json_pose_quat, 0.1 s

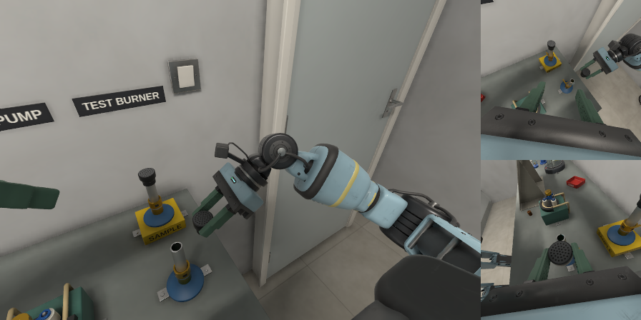R 463 -127 185, 6 79 -61, 100 -7 0, 40. L 426 75 383, 50 -44 -74, -66 -75 0, 59. Base. Camera 163 -44 537, 72 -41 -55, -50 -87 0
{"right": {"position": [0.463, -0.127, 0.185], "rotation": [0.302, -0.655, -0.611, -0.325], "gripper": 0.040}, "left": {"position": [0.426, 0.075, 0.383], "rotation": [0.128, 0.873, -0.331, 0.334], "gripper": 0.059}, "base": [0.000, 0.000, 0.000]}

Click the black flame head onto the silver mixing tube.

{"right": {"position": [0.463, -0.123, 0.184], "gripper": 0.001}, "left": {"position": [0.425, 0.075, 0.383]}}
